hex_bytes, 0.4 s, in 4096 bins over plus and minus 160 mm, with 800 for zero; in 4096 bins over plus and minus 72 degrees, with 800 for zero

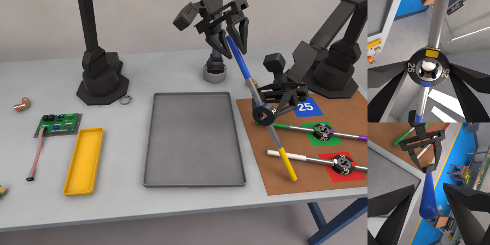R 117 322 512, 44 77 -46, 50 -64 -59, 48. L 206 458 438, -62 -4 -79, 67 -55 -50, 59. Camera 647, -2 75 67, 100 2 0

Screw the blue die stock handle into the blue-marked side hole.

8138257FE7E5802296472800800800800800800408
